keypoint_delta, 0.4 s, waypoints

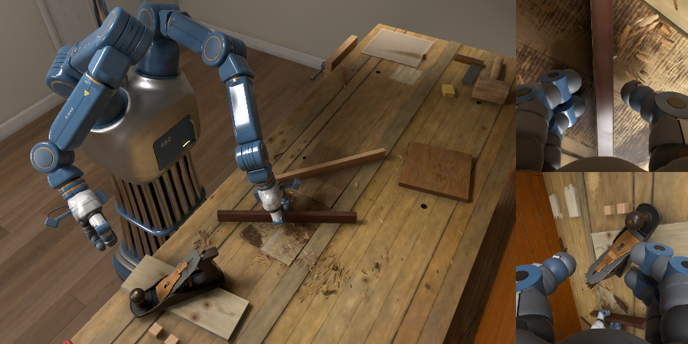R -375 792 571, 50 66 -57, -43 75 49, 48, tips 0 -36 116, 15 34 117, -15 34 117. L 29 973 777, 34 93 -12, -3 -12 -99, 35, tips 0 29 116, 15 -28 118, -15 -28 118. Camera 1013, -3 72 70, 100 4 0

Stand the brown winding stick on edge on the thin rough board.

R500500500502497498498503502t500500499i500500500m500500500 L495438507500499495500500504t500500499i500500500m500500500
